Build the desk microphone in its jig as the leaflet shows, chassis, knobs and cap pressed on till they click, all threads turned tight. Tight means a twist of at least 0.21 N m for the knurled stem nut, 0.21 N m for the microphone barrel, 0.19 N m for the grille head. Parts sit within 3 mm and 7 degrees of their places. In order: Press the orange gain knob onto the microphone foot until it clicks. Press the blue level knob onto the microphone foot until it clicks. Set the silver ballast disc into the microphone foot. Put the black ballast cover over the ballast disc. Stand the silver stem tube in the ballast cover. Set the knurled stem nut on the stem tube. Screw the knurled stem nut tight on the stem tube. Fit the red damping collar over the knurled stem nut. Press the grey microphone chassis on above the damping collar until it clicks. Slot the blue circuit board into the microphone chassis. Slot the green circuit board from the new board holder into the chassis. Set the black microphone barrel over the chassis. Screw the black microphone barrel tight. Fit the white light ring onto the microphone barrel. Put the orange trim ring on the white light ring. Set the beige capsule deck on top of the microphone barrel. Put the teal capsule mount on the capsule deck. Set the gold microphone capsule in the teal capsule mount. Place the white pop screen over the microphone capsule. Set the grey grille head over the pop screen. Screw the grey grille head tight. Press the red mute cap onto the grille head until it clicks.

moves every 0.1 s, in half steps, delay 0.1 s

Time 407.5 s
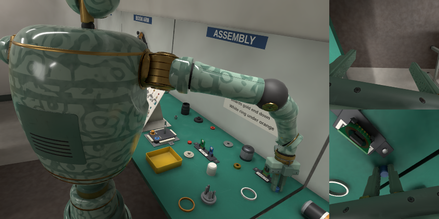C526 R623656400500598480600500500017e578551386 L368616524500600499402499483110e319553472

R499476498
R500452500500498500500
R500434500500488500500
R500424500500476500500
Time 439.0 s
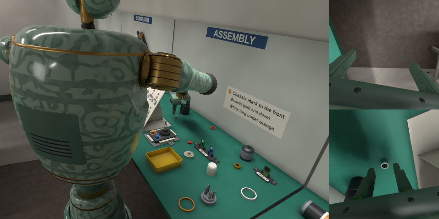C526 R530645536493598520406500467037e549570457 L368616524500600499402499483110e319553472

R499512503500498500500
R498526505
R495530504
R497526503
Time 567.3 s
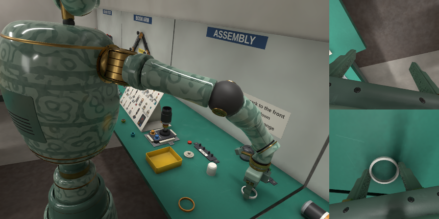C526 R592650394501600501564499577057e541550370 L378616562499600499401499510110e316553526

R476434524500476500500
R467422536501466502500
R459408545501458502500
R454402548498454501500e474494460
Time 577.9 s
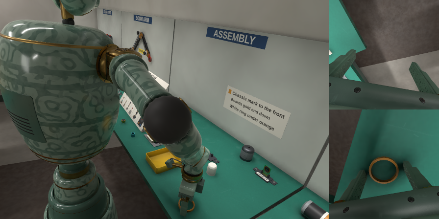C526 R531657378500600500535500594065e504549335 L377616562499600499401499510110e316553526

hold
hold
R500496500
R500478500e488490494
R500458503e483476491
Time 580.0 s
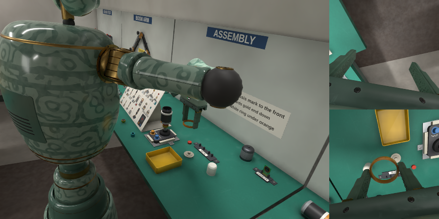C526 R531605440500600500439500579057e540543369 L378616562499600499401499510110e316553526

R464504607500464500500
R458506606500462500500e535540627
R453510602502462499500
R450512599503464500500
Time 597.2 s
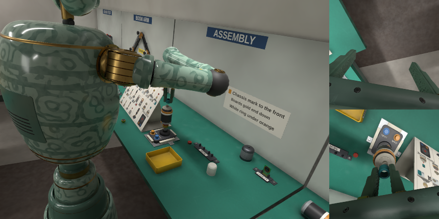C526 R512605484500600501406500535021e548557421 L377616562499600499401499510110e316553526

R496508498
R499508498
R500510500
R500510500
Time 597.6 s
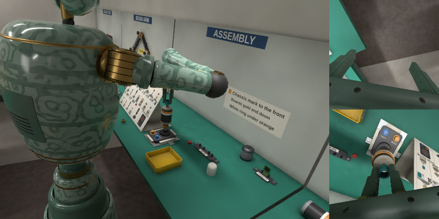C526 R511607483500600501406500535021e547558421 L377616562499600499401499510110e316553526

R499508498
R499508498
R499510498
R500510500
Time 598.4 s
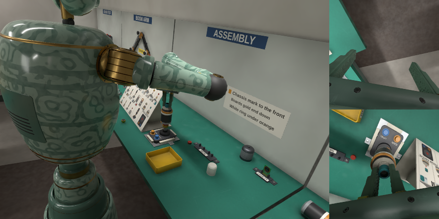C526 R511610483500600501406500535021e547560420 L377616562499600499401499510110e316553526

R499502498498500501500
hold
hold
R500500500500500500500
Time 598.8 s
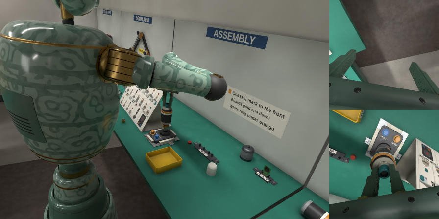C526 R511610483500600500406500535021e547560420 L377616562499600499401499510110e316553526

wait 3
R499500498500500500519
hold
hold
R500498500
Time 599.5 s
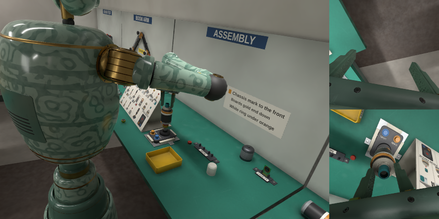C526 R511610483500600500406500535040e547560420 L377616562499600499401499510110e316553526

hold
R500480500
R499458498
R490444503
R474438512500498500503
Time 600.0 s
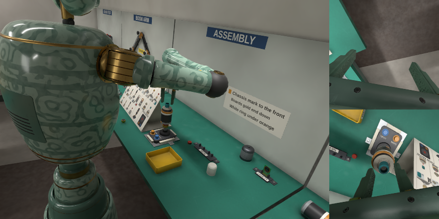C526 R510603484500600500406500535040e548556422 L377616562499600499401499510110e316553526

R445460527
R415492543500496500500
R398508551500494500500e459506600
R396506552500494500500e449508600
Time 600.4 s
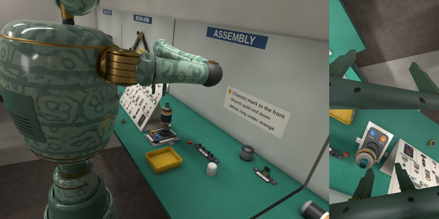C526 R494599492500600500405500532043e542552439 L377616562499600499401499510110e316553526

R395502551501494502500e439504598
R394502552501494502500e434498594
R403524547501494502500e432518578
R418556541501496502500e434548559
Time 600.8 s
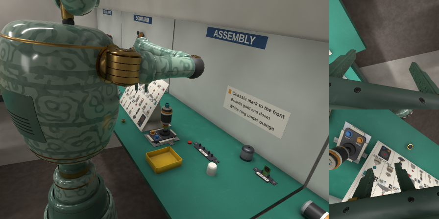C526 R470603505500600500404500527043e528554460 L377616563499600499401499510110e316553526

R433584531501494502500e441570538
R447600526503492500500e446580522
R454604523503492500500e449584509
R459608519503494500500e449584499
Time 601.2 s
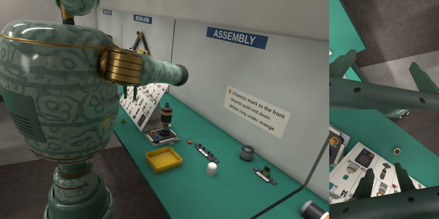C526 R459621511500600500403500523043e516569466 L377616562499600499401499510110e316553526

R464606515501494502500
R468600514
R476580511503496500500
R485556507
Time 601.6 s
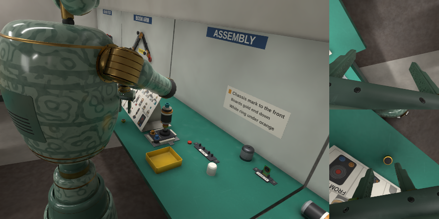C526 R452643515500600500402500519043e505583466 L377616562499600499401499510110e316553526

R492530503
hold
hold
R503518500500498500500
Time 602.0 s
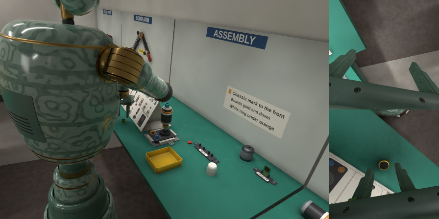C526 R451646515500600501402500519043e504585465 L377616562499600499401499510110e316553526

R501536502
R500540500
R500534500
R502520499
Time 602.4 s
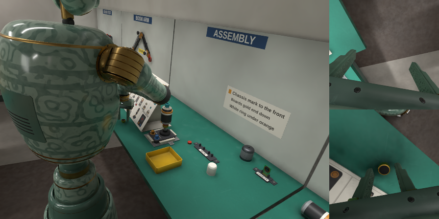C526 R451654515500600500402500518043e501589464 L377616562499600499401499510110e316553526

R502506499502500499476
hold
hold
hold
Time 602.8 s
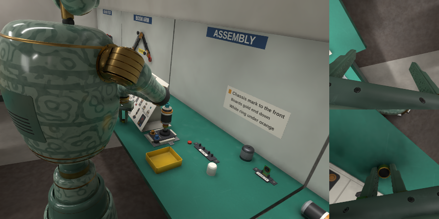C526 R451655515501600501402500518024e501589463 L377616562499600499401499510110e316553526

R500496500
R502476499
R503454498
R509438495498502501500
R517428492498504501500
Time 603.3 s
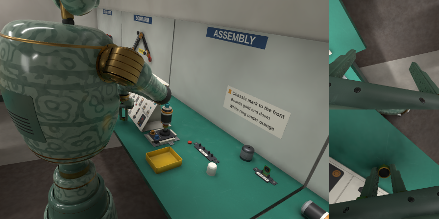C526 R452646515500600501402500519024e505585464 L377616562499600499401499510110e316553526

R524410489500504500500
R529394485500504500500
R534388481497506500500e548430506
R537388482497506500500
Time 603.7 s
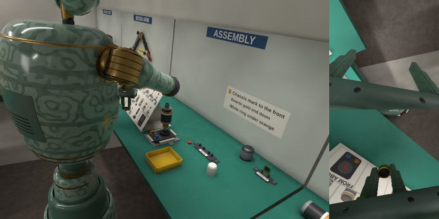C526 R458624512500600501402500522024e515572465 L377616562499600499401499510110e316553526

R540388479497506500500
R546392477497508500500
R560408469500508500500e554430468
R576426461500506500500e562448449
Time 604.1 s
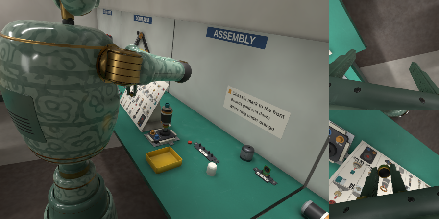C526 R467604507500600501404500527024e526555462 L377616562499600499401500510110e316553526

R593458453497506500500e567470430
R602486449497506500500e568492415
R608502447e564506403
R605510446499506498500e554512400
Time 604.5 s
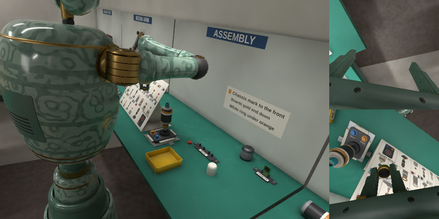C526 R487596497500600501405499530024e540552443 L377616562499600499401499510110e316553526

R600516450499506498500
R591520455499506498500
R570520463
R547514476500502500500
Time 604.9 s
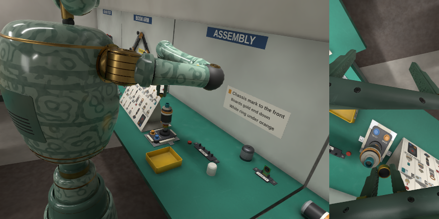C526 R507600486500600501406500534024e547555424 L378616562499600499401499510110e316553526

R523508487
hold
hold
hold
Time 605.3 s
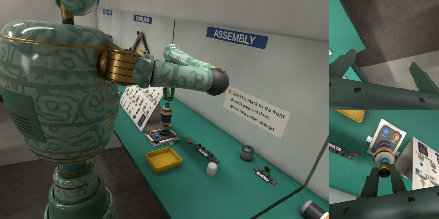C526 R512602484500600501406500535024e548555421 L377616562499600499401499510110e316553526

R500502500
R497504500
R496508498
R496510498
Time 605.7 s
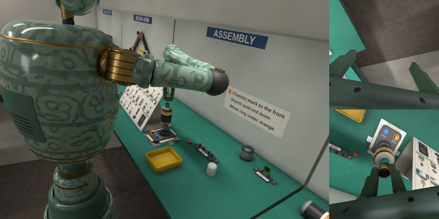C526 R511603484500600501406500535024e548556421 L377616562499600499401499510110e316553526

R499508498
R500508500
R500510500
R499510498
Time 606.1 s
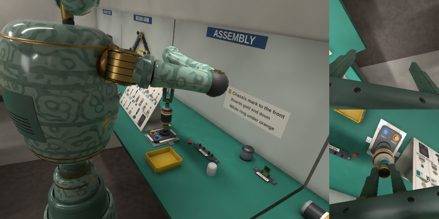C526 R511605484500600501406500535024e547557421 L377616562499600499401499510110e316553526

R499508498
R500508500
R500506500
hold
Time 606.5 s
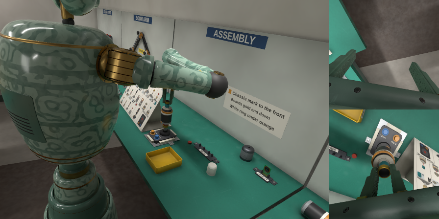C526 R511607484500600501406500535024e547558421 L377616562499600499401499510110e316553526

hold
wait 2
R500502497
hold
hold
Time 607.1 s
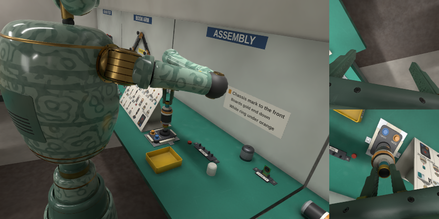C526 R511607484500600501406499535024e547558420 L377616562499600499401499510110e316553526

R499502498
hold
R499502498499500498519
hold
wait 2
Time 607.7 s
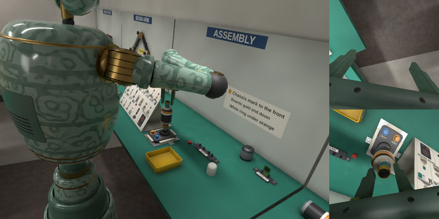C526 R511607483501600501406500535043e547558421 L377616562499600499401499510110e316553526

R500494500
R500476500
R502456496500502500500
R510444487500506500500
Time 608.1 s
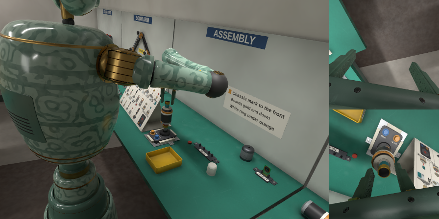C526 R511604483500600500406500535043e548555421 L377616562499600499401499510110e316553526

R522444473500512500513
R542468447500522500500
R560496424498530501500
R568508412498534501500
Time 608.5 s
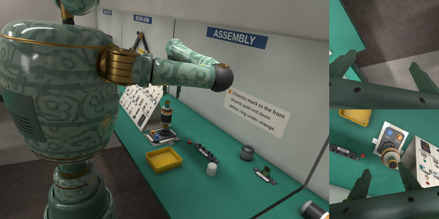C526 R520595472500600501413500549056e550549407 L377616562499600499401499510110e316553526

R573506411499536498500
R571502412499538498500
R570500413500536500500
R571502412500536500500
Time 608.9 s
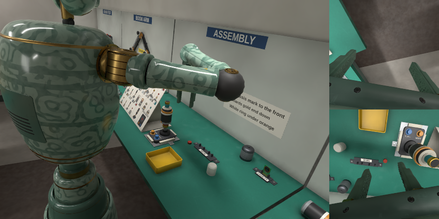C526 R533596455500600501428500569056e545546381 L377616562499600499401500510110e316553526

R570508413499536498500
R563532421499536498500
R553562431497534500500
R546580442499538498500
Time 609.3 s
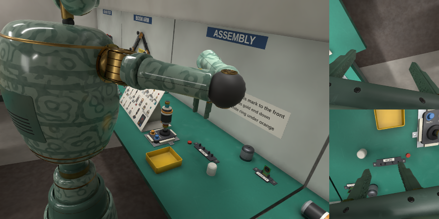C526 R547602437500600500449500586056e537542364 L377616562499600499401500510110e316553526

R542590450500544500500
R536596455500544500500
R532596460500540497500
R527590464500536497500
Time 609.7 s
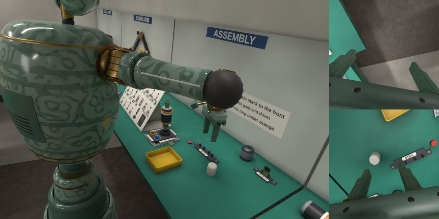C526 R556622426500600500479500598056e536541362 L377616562499600499401499510110e316553526

R524582469500530500500
R518564478500522500500
R512542486502514499500
R505520494502508499500
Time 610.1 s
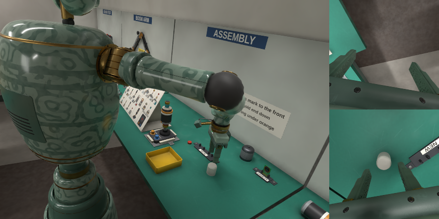C526 R561639419500600500500500600056e537543364 L378616562499600499401499510110e316553526

hold
hold
hold
hold
hold
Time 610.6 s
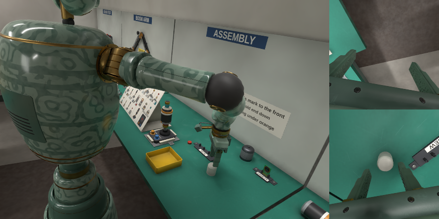C526 R561640419500600500501500600056e538544364 L377616562499600499401499510110e316553526

hold
R498498501
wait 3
R501516502
R501532502
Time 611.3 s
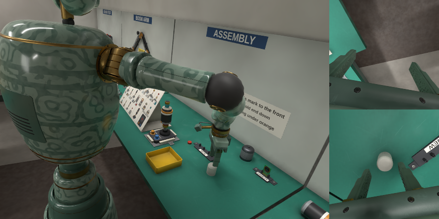C526 R561640420500600500501500600056e538544365 L377616562499600499401499510110e316553526

R501538502
R500538500
R499534498
R500526500
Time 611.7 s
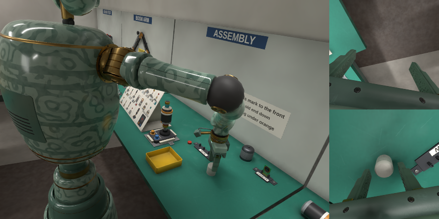C526 R562649420500600500501500600056e540547369 L377616562499600499401499510110e316553526

R500514500
R500504500500500500479
hold
hold
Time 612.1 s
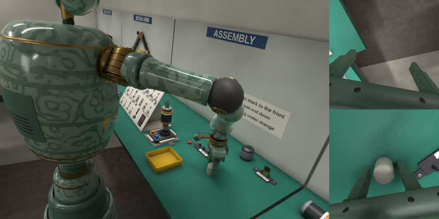C526 R562651420500600500501500600037e541548370 L377616562499600499401499510110e316553526

hold
R500496500
R500476500
R498454501500498500500
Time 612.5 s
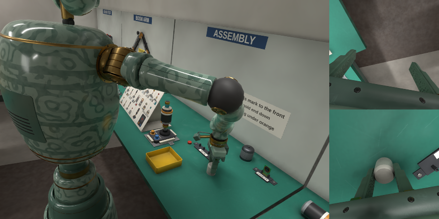C526 R562649420500600500501500600037e540547369 L378616562499600499401499510110e316553526

R493440508500490500500
R487430515500482500500
R481412525501474502500e486488473
R476398528501468502500e484488479
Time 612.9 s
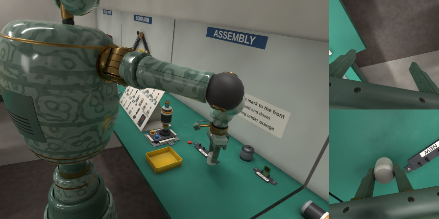C526 R559633423500600501488499599037e537543363 L377616562499600499401499510110e316553526

R473390531500466500500e489488486
R472390532498464501500
R473390536498460501500
R469394542498458501500
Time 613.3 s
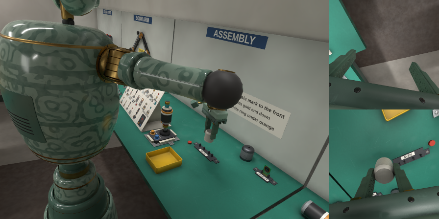C526 R552606432501600500458500591037e535541361 L377616562499600499401499510110e316553526

R461400551500460500500
R451412558501462502500
R439444575500464503500
R430476587498464501500
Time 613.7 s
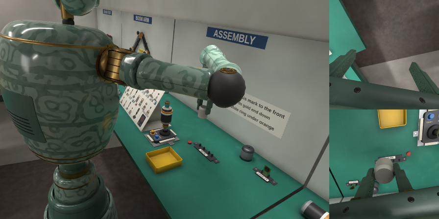C526 R543591443500600501437500578037e541543371 L377616562499600499401499510110e316553526

R425492593498464501500
R424498594501466502500e532520614
R423506593501466502500
R425510589500466500500
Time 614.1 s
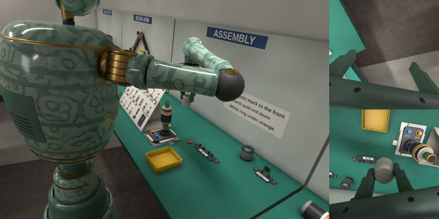C526 R527591464500600500419500558037e549548396 L378616562499600499401499510110e316553527

R429516585500466500500
R436518577501470502500
R450516559501478502500
R465512540503484500500
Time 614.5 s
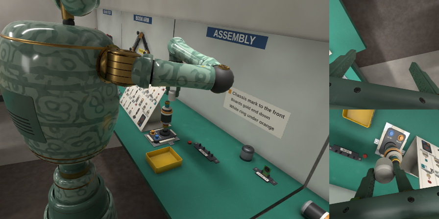C526 R514594481500600499408500539037e549552419 L377616563499600499401499510110e316553526

R482508519
R496502505501498502500
hold
hold
